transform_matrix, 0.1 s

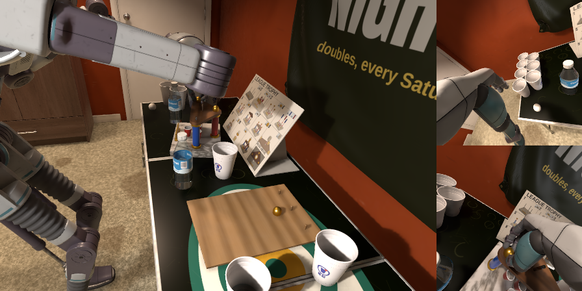R 587 282 177, 2 1 -100, 100 -4 2, 13, tips 13 41 152, 35 72 154, 9 78 155. L 315 581 284, 2 2 -100, -87 -50 -3, 119, tips 21 14 152, 30 -130 154, 6 -130 154. Base. Camera 332 -846 624, 26 81 -52, 96 -28 5
right matrix: 0.044 0.999 0.021 0.587 0.999 -0.044 0.006 0.282 0.007 0.020 -1.000 0.177; gripper: 0.013; thumb: 0.013 0.041 0.152; index: 0.035 0.072 0.154; middle: 0.009 0.078 0.155
left matrix: 0.500 -0.866 0.018 0.315 -0.866 -0.499 0.020 0.581 -0.008 -0.025 -1.000 0.284; gripper: 0.119; thumb: 0.021 0.014 0.152; index: 0.030 -0.130 0.154; middle: 0.006 -0.130 0.154
base: 0.000 0.000 0.000

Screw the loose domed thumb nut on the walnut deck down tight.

right matrix: 0.198 0.980 0.017 0.587 0.980 -0.198 0.004 0.281 0.007 0.016 -1.000 0.178; gripper: 0.000; thumb: 0.032 0.070 0.142; index: 0.031 0.059 0.149; middle: 0.008 0.060 0.147
left matrix: 0.500 -0.866 0.018 0.314 -0.866 -0.499 0.020 0.581 -0.008 -0.026 -1.000 0.284
